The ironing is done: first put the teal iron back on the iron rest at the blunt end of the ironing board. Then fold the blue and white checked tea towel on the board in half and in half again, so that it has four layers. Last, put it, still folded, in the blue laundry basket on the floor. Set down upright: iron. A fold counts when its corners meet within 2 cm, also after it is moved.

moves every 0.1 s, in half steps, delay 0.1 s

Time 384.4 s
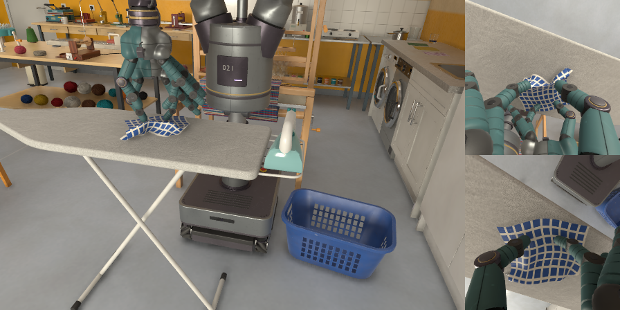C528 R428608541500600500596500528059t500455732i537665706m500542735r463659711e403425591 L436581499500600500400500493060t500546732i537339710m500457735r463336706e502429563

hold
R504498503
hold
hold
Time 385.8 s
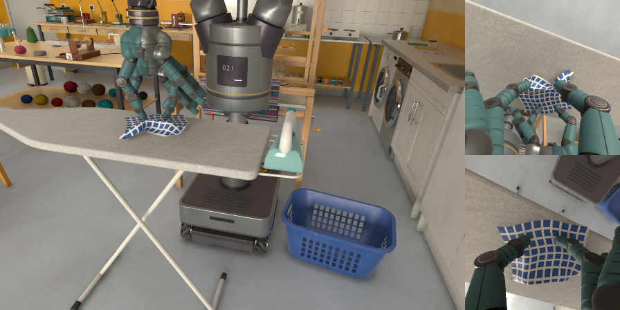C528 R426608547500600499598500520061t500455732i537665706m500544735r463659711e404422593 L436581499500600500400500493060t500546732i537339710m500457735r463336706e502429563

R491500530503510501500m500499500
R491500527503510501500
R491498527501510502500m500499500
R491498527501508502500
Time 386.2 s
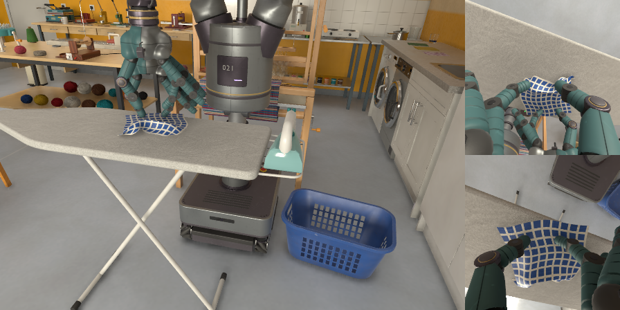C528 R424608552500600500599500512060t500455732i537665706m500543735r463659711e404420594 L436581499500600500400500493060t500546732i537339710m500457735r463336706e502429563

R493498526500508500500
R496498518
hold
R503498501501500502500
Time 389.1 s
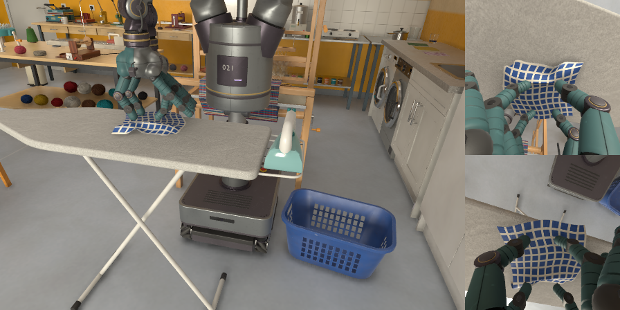C528 R422608556500600500600500508060t500454732i537665706m500543734r463659711e405418595 L424601520501600501400501497060t500546732i537339710m500457735r463336706e488436568

L501528502
L501514502
hold
Rt500501500 L503496501
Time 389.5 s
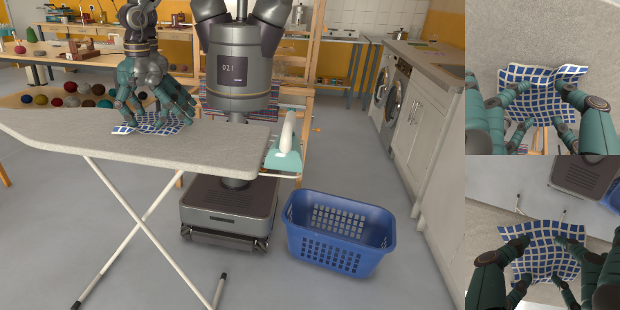C528 R422608556500600500600500508060t500454732i537665706m500543734r463659711e405418595 L423607520501600500400501498060t500546732i537339710m500457735r463336706e486440567

Rm500499500
hold
R503500501 L502498504
L502502504
R503502501 L501504502
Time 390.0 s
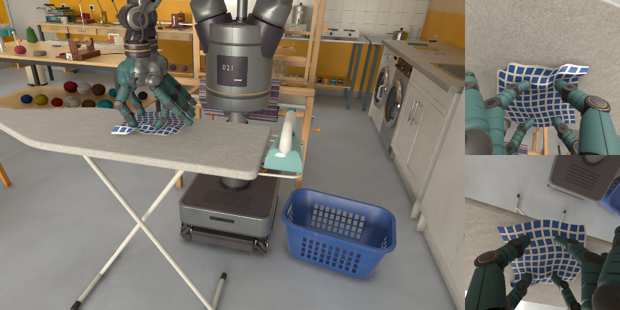C528 R422608556500600500600500508059t500455732i537665706m500543734r463659711e405418595 L423607520500600500400500498060t500546732i537339710m500457735r463336706e486440568

Rt500500501 L503504501
L503504501
Rm500500501
hold
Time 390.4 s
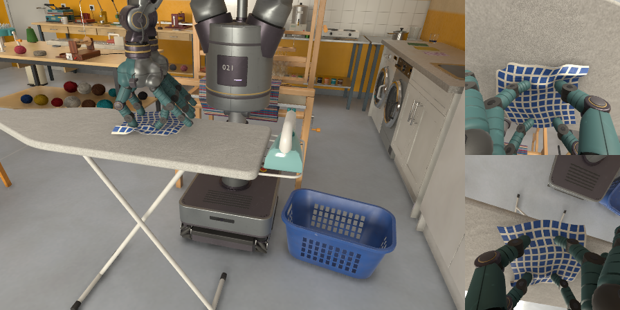C528 R422608556499600500600501508059t500455732i537665706m500543734r463659711e405418595 L423608520500600500400500498060t500545732i537339710m500457735r463336706e486441567

hold
Rt500500499
Rm500501500 Lm500501500
Lt500501500
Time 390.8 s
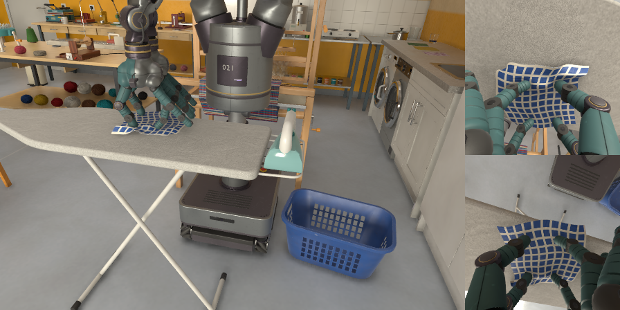C528 R423608556499600500600500508059t500455732i537665706m500542735r463659711e405419595 L423608520500600500400500498060t500545732i537339710m500457735r463336706e486441567

R501502502t500503500m500497500r500505495 Lt500497500i500496497m500503500
Rt500504500m500496500 Lt500495500m500505500
L503502501
Rt500505500m500495500 Lt500495500m500505500
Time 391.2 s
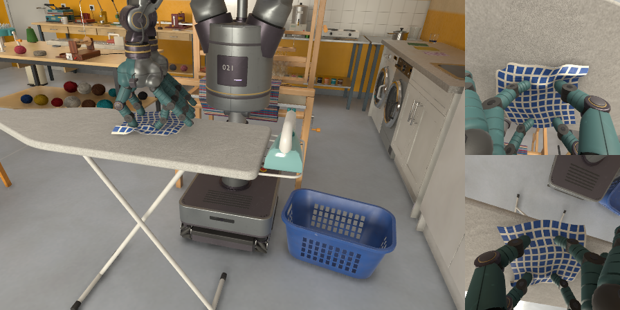C528 R422608556500600500600500508058t500456732i537665706m500542734r463658712e405419595 L423608520500600500400500498057t500543732i537337707m500458735r463336706e486441567

Rt500505500m500495500 Lt500495500m500505500
Rt500505500 Lt500495500m500505500
Rt500505500m500495500 Lt500495500m500506500
Rt500505500m500495500 Lt500495500m500506500
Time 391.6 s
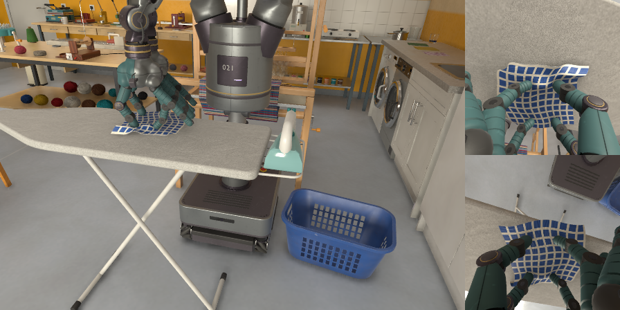C528 R422608555500600500600500508052t500460732i537665706m500540735r463658712e405418595 L423608520500600500400500498049t500540732i537336707m500462735r463336706e486441567

Rt500505500m500495500 Lt500494500m500506500
Rt500505500m500494500 Lt500494500m500506500
Rt500505500 Lt500494500m500506500
Rt500506500m500494500 Lt500494500m500507500
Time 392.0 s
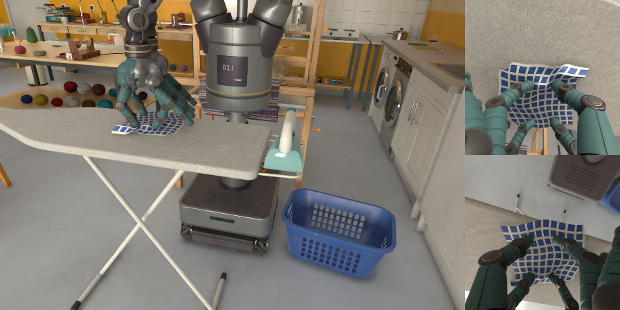C528 R422608555500600500600500508045t500463732i537665706m500537735r463658712e405418595 L423608520500600500400500497040t500535732i537336707m500467735r463336706e486441567

Rt500506500m500494500 Lt500494499m500507499
Rt500506500m500494500 Lt500494499m500507499
Rt500506499m500493499 Lt500494499m500507499
Rt500506499 Lt500495500
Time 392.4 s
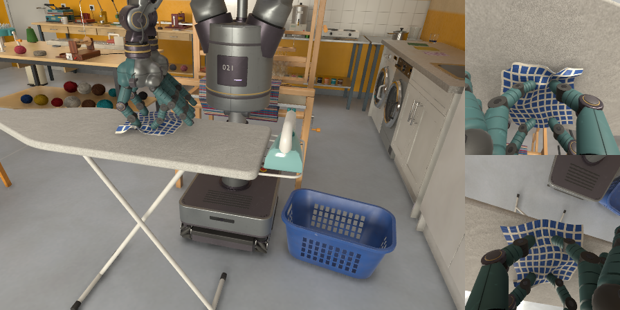C528 R423608555500600500600500508038t500468732i537665706m500535735r463658712e405418595 L423608520500600500400500498031t500531732i537336707m500471735r463336706e486441567

Rt500506500m500493500 Lt500495500m500506499
Rm500494500 Lt500495500m500501499
Rt500505500m500494500 L505504502t500494500
R501502502t500505500m500493499
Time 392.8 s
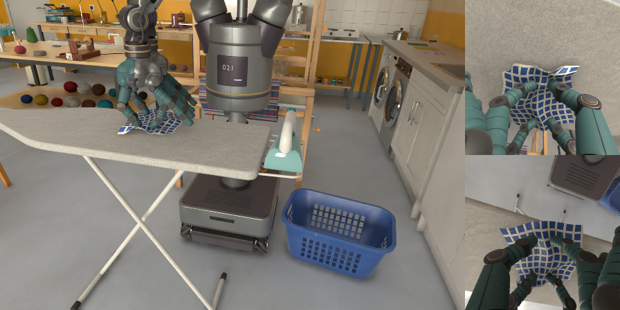C528 R423608555500600500600500508028t500474732i537665706m500530735r463658712e405418595 L423608520500600500400500498026t500528732i537336707m500473735r463336706e486441567

Rt500505500m500494500 Lt500494500
Rt500505500m500494500 Lt500493499
Rt500505500m500494500 L508504503t500493499m500501500
Rt500506500m500494500 Lt500493499m500501500
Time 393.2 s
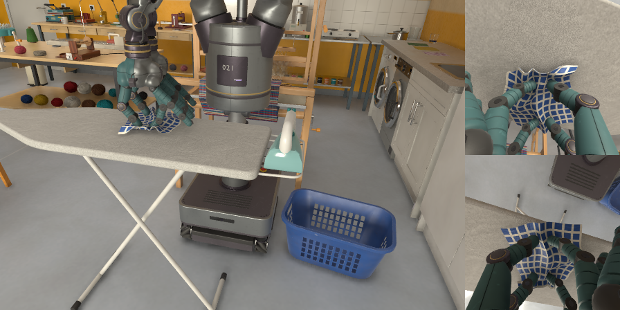C528 R422608555499600500600501508017t500478732i537665706m500523735r463658712e405418595 L423608520499600500400499498023t500524733i537336707m500472735r463336706e486441567

Rt500506500m500494500 Lt500498499
Rt500506499m500494499 Lt500490496i500504504m500515495r500504504
Rt500507499m500493499 Lt500481492i500510508m500529489r500509508
R503504505t500506499 Lt500474488i500510508m500539482r500510508
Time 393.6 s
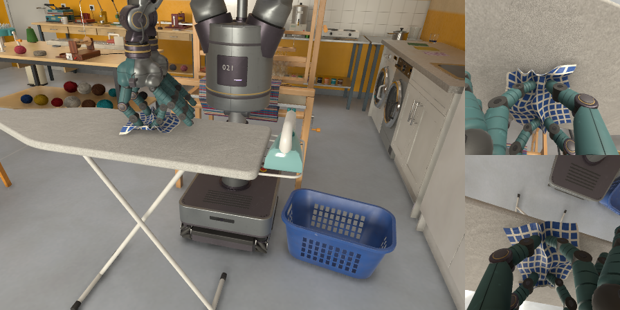C528 R422608555499600500600501508008t500482732i537665706m500519735r463658712e405418595 L423608520499600500400499498021t500522732i537336707m500473735r463337707e486441567

Rt500506500m500495500 Lt500478490i500510508m500530486r500510508
Rt500505500m500495500 Li500510507m500526488r500510508
Rt500501499m500498499 L503500501i500510507r500510507
R505504504t500511495i500495504m500483493r500504497 L503502501i500511507r500511507
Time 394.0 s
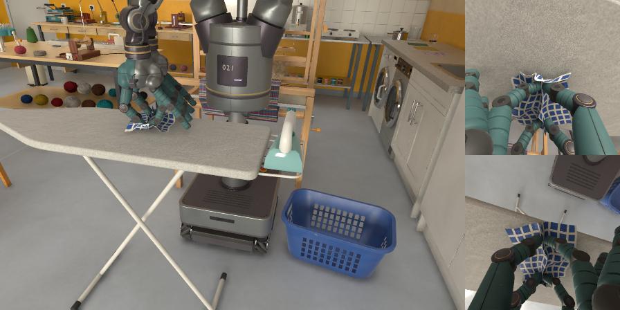C528 R422608555499600500600501508001t500486733i537665706m500515736r463658712e406418595 L423609520500600500400500498000t500514729i537352719m500486730r463351719e486441567

Rt500521490i500490508m500470485r500499501 Li500511507r500511507
Rt500527487i500490508m500460479r500493505 Li500511506r500511506
Ri500490508r500488509 Li500511506r500510506
Ri500490507r500490508 Li500509504r500507504
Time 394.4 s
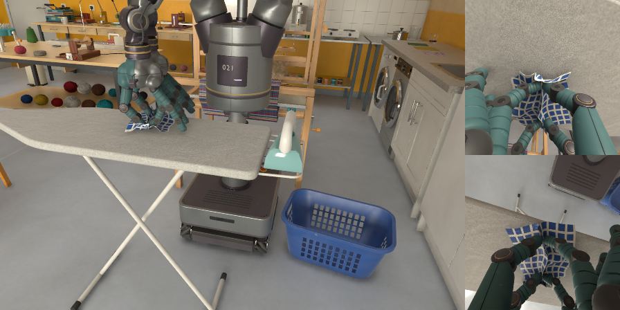C528 R422608555499600500600501508000t500486732i537655714m500514735r463654716e406418595 L423609520500600500400500498000t500514729i537365727m500485730r463365727e486441567

Ri500489507r500489507 Li500508504r500506503
Ri500489507r500489507 Li500506503r500503501
Ri500489507 Lr500502501
Ri500489506r500491505 Lr500503501
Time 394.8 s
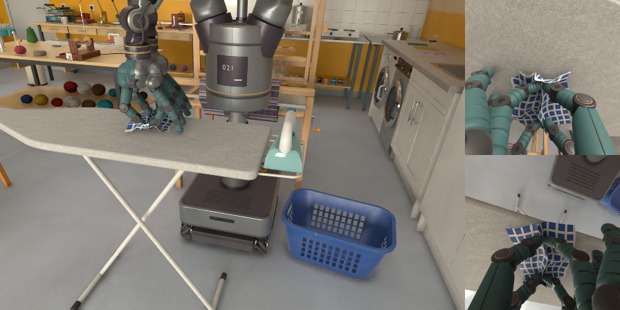C528 R422608555499600500600501508000t500486732i537643722m500514735r463641724e406418595 L423609520500600500400500498000t500514729i537374732m500485730r463372731e486441567

R505500504i500489506r500492504
R505498504i500489506r500493503 L503498501
R504496503i500491504r500494503 L503496501r500502500
R502494504r500494503 L503494501
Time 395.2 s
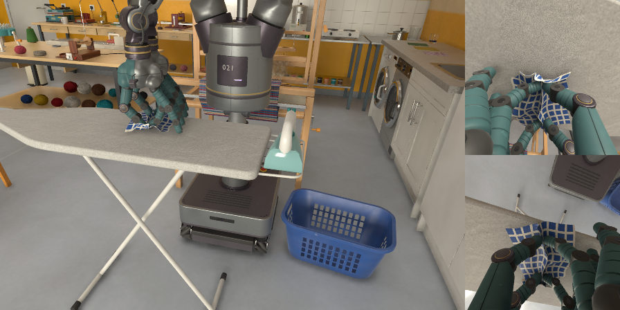C528 R422608555499600500600501508000t500486732i537628730m500514735r463631729e405418595 L423609520500600500400500498000t500514729i537376732m500486730r463375732e486441567

R502492504r500494502 L503492501
R502490504 L503490501
R503490501 L504490503
R503490501 L504490503
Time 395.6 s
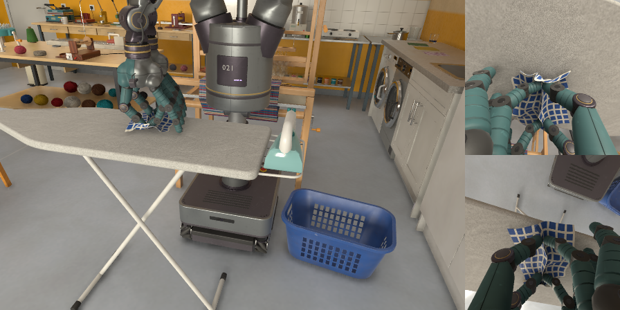C528 R422607556500600500600500508000t500486732i537624732m500514735r463624732e405417596 L423608520500600500400500498000t500514729i537376732m500485730r463376732e486440568

R503488501 L501488502
R503486501 L501484502
R503482501 L503482501
R504480503 L504480503
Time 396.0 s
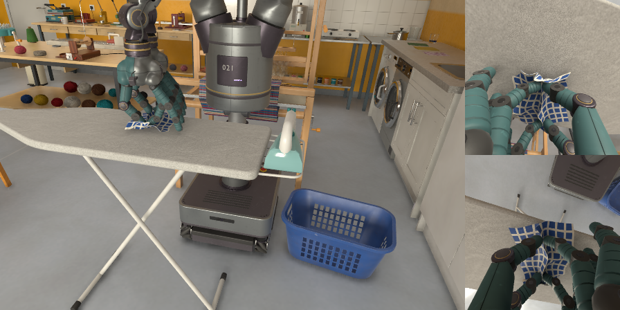C528 R422605555500600500600500508000t500486732i537624732m500514735r463624732e404416598 L423606520500600500400500498000t500514729i537376732m500485730r463376732e486439568

R504478503 L504478503
R504480503 L503478501
R503484501 L503484501
hold
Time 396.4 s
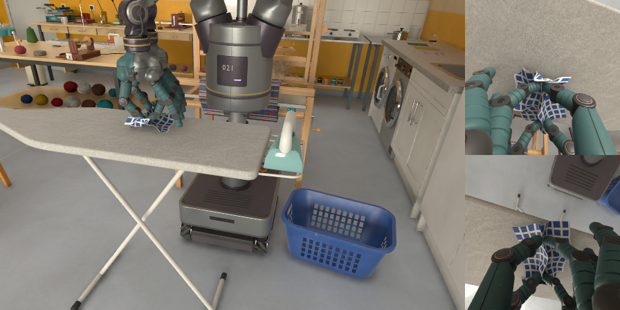C528 R422601556499600500600501508000t500486732i537624732m500514735r463624732e404414600 L423602520500600500400500498000t500514729i537376732m500485730r463376732e487436569

hold
hold
hold
hold
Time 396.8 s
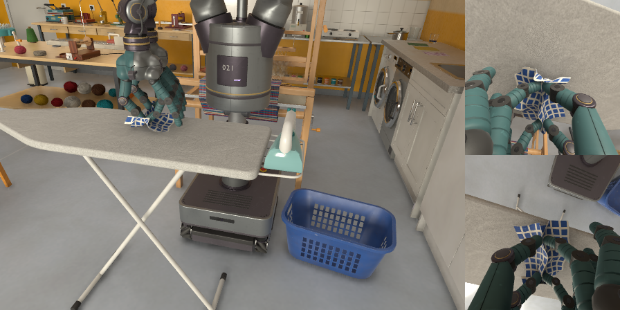C528 R422601556500600500600500508000t500486732i537624732m500514735r463624732e404414600 L423602520500600500400500498000t500514729i537376732m500485730r463376732e487437569

hold
hold
R502498504
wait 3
R503478501 L503480501
R503458501 L503462501
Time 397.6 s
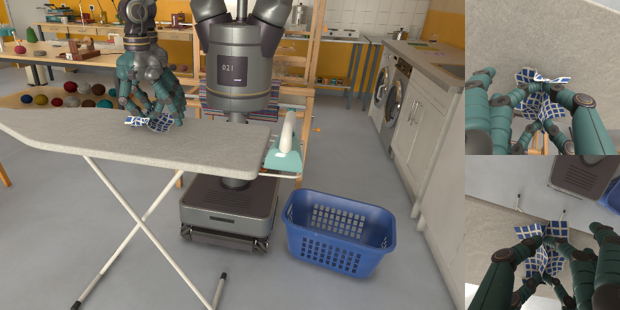C528 R422601556500600500600500508000t500486732i537624732m500514735r463624732e404414600 L423602520500600500400500498000t500514729i537376732m500485730r463376732e487437569

R503444501500502500500 L501448502500502500500
R505442504500506500500 L502446504500504500500
R510444502502510499500 L499448503500506500500
R513446500502514499500 L498448501502508499500
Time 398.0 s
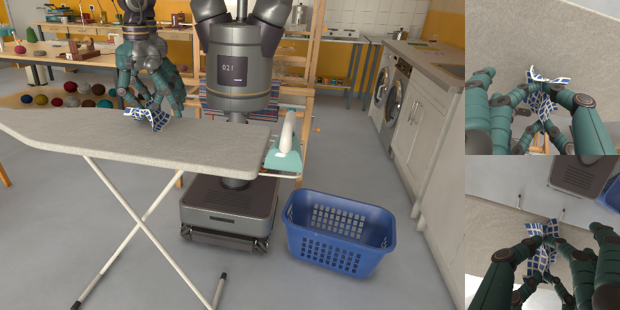C528 R423590556500600500600500504000t500486732i537624732m500514735r463624732e403406609 L423592520500600500400500500000t500514729i537376732m500485730r463376732e490430571

R515452499502516499500 L498450501502512499500
R516458501502518499500 L498452501502514499500e517490494
R519464502502518499500 L498456501500516500500
R520466503500518500500 L497458499500516500500
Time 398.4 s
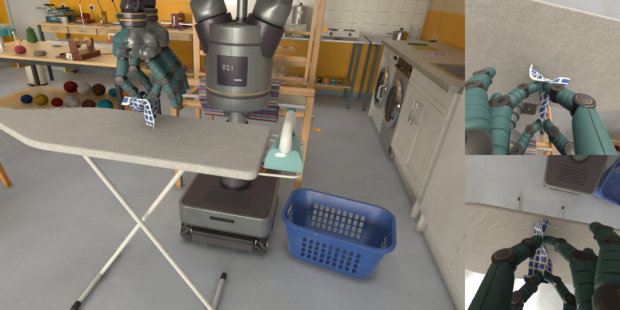C528 R426581556500600500600500492000t500486732i537624732m500514735r463624732e405401614 L422583520500600500400500509000t500514729i537376732m500485730r463376732e493425572

R519466502500518500500 L496462502500518500500
R517468502502518499500 L498462501500516500500
R514470502502516499500 L499466503500514500500
R513476503502514499500 L498472501501512502500
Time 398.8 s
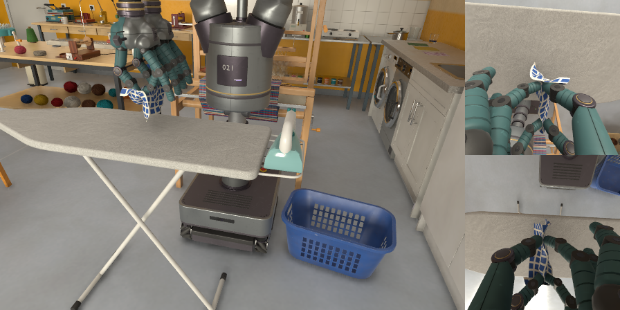C528 R429575556500600500598500480000t500486732i537624732m500514735r463624732e408398617 L421576520500600500402501521000t500514729i537376732m500485730r463376732e495422572

R508484503
L503492501
hold
L503496501
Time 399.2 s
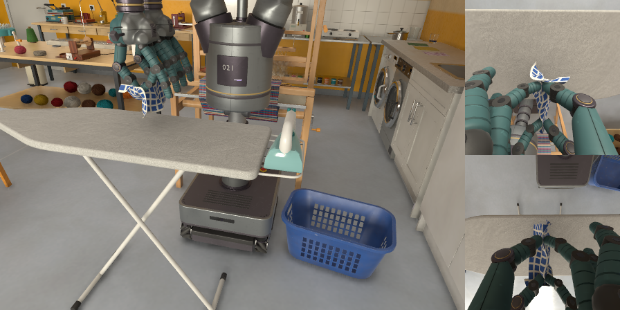C528 R429574556501600501597499476000t500486732i537624732m500514735r463624732e408397618 L421574520500600500403500524000t500514729i537376732m500485730r463376732e496422572

hold
hold
hold
hold
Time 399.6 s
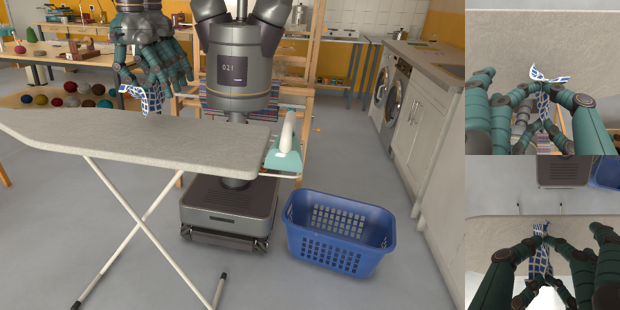C528 R429574556501600501597499476000t500486732i537624732m500514735r463624732e408397618 L421574520500600500403500524000t500514729i537376732m500485730r463376732e496422572

hold
hold
hold
hold
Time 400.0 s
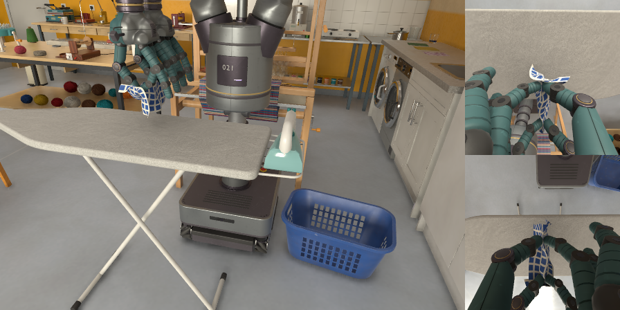C528 R429574556501600501597499476000t500486732i537624732m500514735r463624732e408397618 L421574520500600500403500524000t500514729i537376732m500485730r463376732e496422572

hold
hold
hold
hold
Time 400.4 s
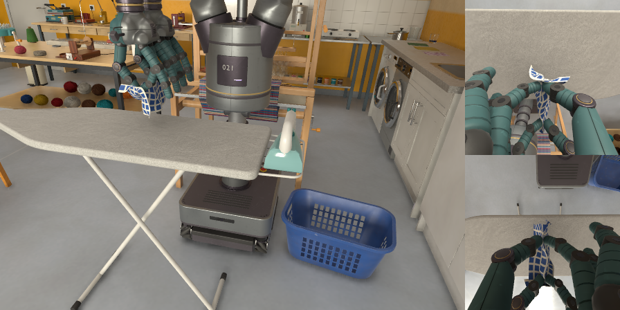C528 R429574556501600501597499476000t500486732i537624732m500514735r463624732e408397618 L421574520500600500403500524000t500514729i537376732m500485730r463376732e496422572

hold
hold
hold
R509514500 L509514500
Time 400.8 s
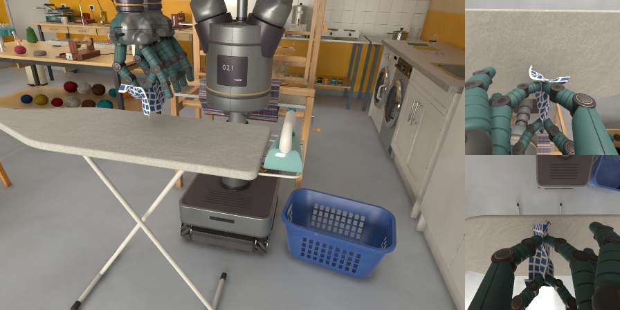C528 R429574556501600501597499476000t500486732i537624732m500514735r463624732e408397618 L421574520500600500403500524000t500514729i537376732m500485730r463376732e496422572

R517532498 L515532499
R525546496 L525546496
R530542493 L529542494
R539534493 L537534494
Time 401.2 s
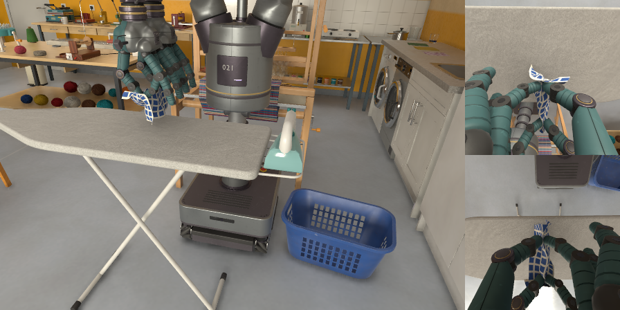C528 R432581555501600501597499476000t500486732i537624732m500514735r463624732e409400613 L424581519500600500403500524000t500514729i537376732m500485730r463376732e496424571

R545528495 L542528494
R548526493498500501500 L547524491
R548526493 L547526491
R546528492499500503500 L547528491501500502500e526514473
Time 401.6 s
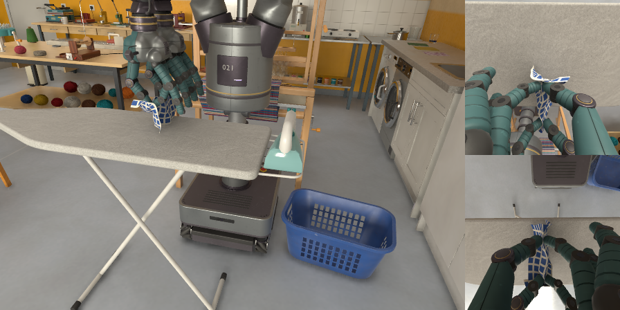C528 R441588553500600501597500476000t500486732i537624732m500514735r463624732e416404602 L433588517500600500403500524000t500514729i537376732m500485730r463376732e499425567

R546530492500500504500 L544530493502500504500
R545532491500500504500 L545532491500500504500
R545530490500500504500 L543532491500500504500
R544530493500500504500 L543532491500500504500
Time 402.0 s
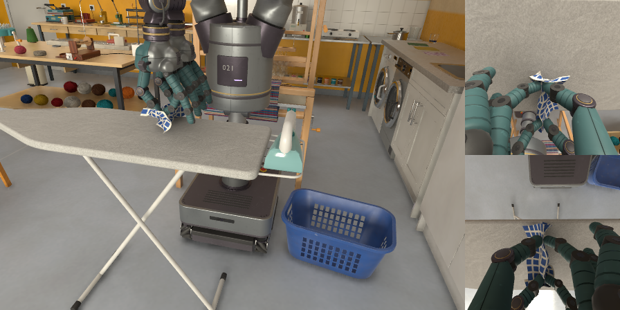C528 R450595551498600502597503476000t500486732i537624732m500514735r463624732e425409592 L441596515497600501403497524000t500514729i537376732m500485730r463376732e505427562

R544530493500498504500 L542530494503500505500
R546530492500498504500 L546530492
R544530493 L545528490500500504500
R541526492499500503500 L541526492
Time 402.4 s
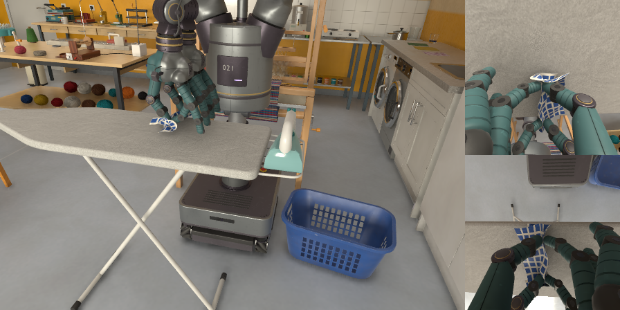C528 R458602549495600502597506476000t500486732i537624732m500514735r463624732e436413584 L449602513494600502403494524000t500514729i537376733m500485730r463376732e510430557

R536520495 L536520495
R523508497 L521508498
hold
hold
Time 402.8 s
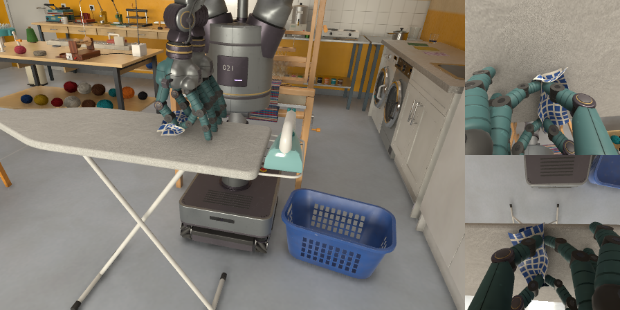C528 R463605548493600502597507476000t500486732i537624732m500514735r463624732e442416580 L454606512493600502403493524000t500514729i537376732m500485730r463376732e513430556

hold
hold
hold
hold
hold
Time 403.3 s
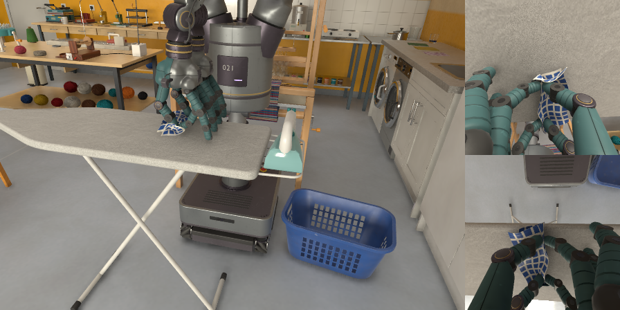C528 R463605548494600502597506476000t500486732i537624732m500514735r463624732e442415581 L454605512493600502403493524000t500514729i537376732m500485730r463376732e513430556

hold
Rt500522489i500505498m500467483r500505498 Lt500485493i500495497m500522491r500495498
Rt500505495i500518491m500486492r500521489 Lt500498498i500479489m500507498r500479489
Rt500489499i500532481m500507499r500527484 Lt500512502i500478488m500492503r500474486
Rt500484500m500514500r500528482 Lt500516502i500474483m500487504r500472482
Rt500482501i500519486m500517501r500522484 Lt500517503i500481486m500484505r500478483
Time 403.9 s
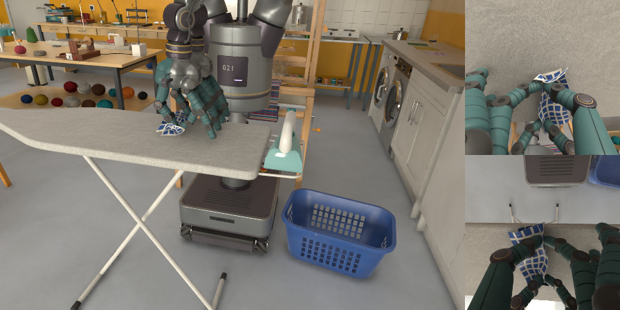C528 R463605548494600502597506476005t500482731i537648719m500515733r463647720e441415581 L454605512493600501403493524007t500519730i537355722m500483731r463354720e513430556

Rt500490501i500512491m500510501r500512491 L501498502t500510501i500484487m500492502
Rt500497500m500503500r500506495 Lt500503501r500493494
Rm500499500
Lt500499500
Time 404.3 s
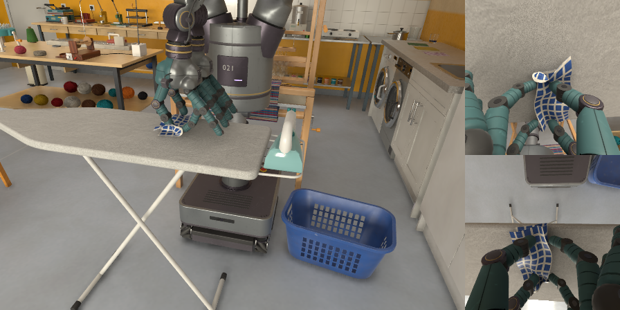C528 R463605548494600502597506476031t500469732i537664707m500529734r463664707e441415581 L454606512493600501403493524031t500531732i537337707m500472735r463336706e513430556

hold
hold
hold
R503480501499500498500t500497500m500503500 L503478501501500497500t500502500m500498500
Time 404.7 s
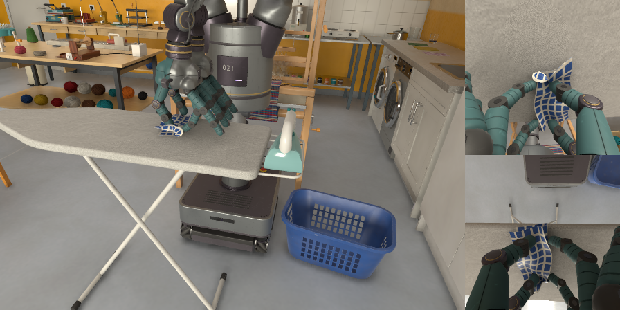C528 R463605548494600502597506476030t500469732i537664707m500528734r463664707e441415581 L454606512493600501403493524030t500531732i537336707m500472734r463336706e513430556

R503462501498500496500t500492500m500509500 L503460501t500508500m500492500
R503446501500500496500t500486500m500514500 L503444501498500496500t500513500m500487500
R504446503500500496500t500488500 L504444503497500495500t500513500m500488500e501476515
R503446501499500494500 L504444503499500494500
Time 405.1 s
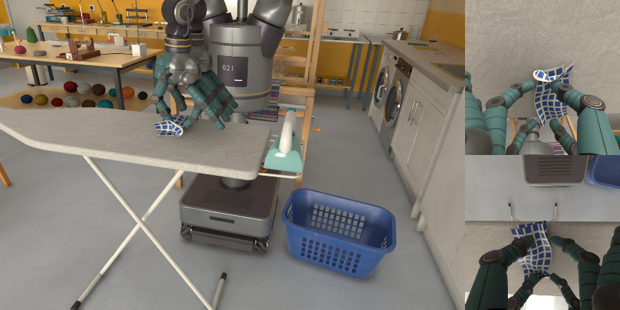C528 R463598548496600501597504476050t500460732i537664707m500538734r463664707e436410587 L455598512495600501403495524048t500539732i537336707m500463735r463336706e513425559

R503446501499500494500 L502446499499500494500
R501452502500500496500 L503452501499500494500
R503460501500500496500 L501460502500500496500
R504476503 L503476501
